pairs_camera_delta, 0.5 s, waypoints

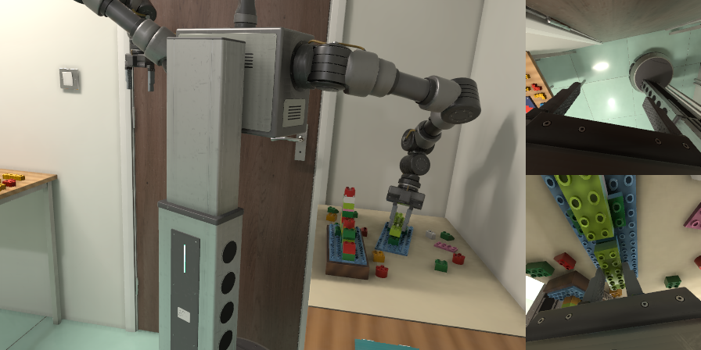R 433 165 1275, -30 95 -10, 90 25 -37, 30. L -467 -334 1506, -6 97 24, 84 18 -52, 110. Base. Camera 496, 6 -97 -24

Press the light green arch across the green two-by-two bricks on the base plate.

R: position x=-5 y=+18 z=+2 rotation rx=+2.5 ry=+1.8 rz=-6.7 grip=-30 | L: position x=+0 y=+0 z=-1 | base forward=+1 left=+0 turn_left=+0.0
